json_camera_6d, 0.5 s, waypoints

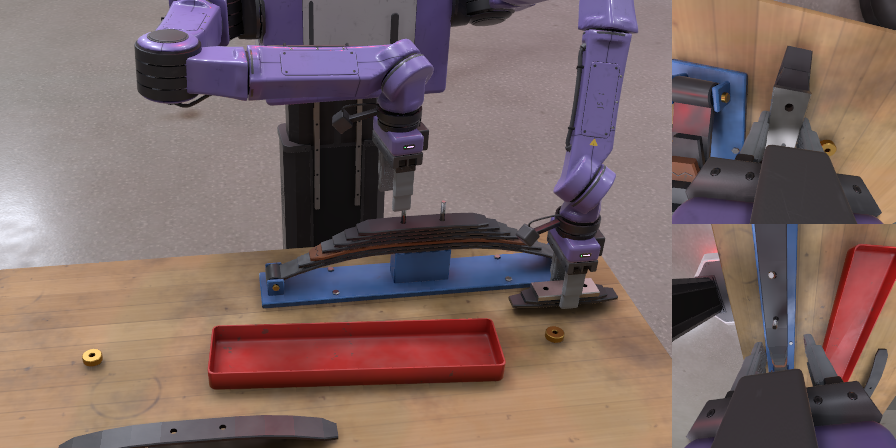R 94 -50 1367, -1 84 55, 29 52 -80, 54. L 378 112 1414, 0 84 55, 13 54 -83, 40. Base. Camera 894, 0 -84 -55
{"right": {"position": [0.094, -0.050, 1.367], "rotation": [0.957, -0.151, 0.250, 0.291, 0.524, -0.800], "gripper": 0.054}, "left": {"position": [0.378, 0.112, 1.414], "rotation": [0.991, -0.071, 0.114, 0.134, 0.542, -0.830], "gripper": 0.040}, "base": [0.000, 0.000, 0.000]}

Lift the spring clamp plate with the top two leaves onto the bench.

{"right": {"position": [0.144, -0.027, 1.406], "rotation": [0.990, -0.076, 0.120, 0.142, 0.539, -0.830], "gripper": 0.054}, "left": {"position": [0.377, 0.124, 1.421], "rotation": [0.991, -0.071, 0.113, 0.133, 0.537, -0.833], "gripper": 0.030}, "base": [0.001, 0.000, 0.001]}
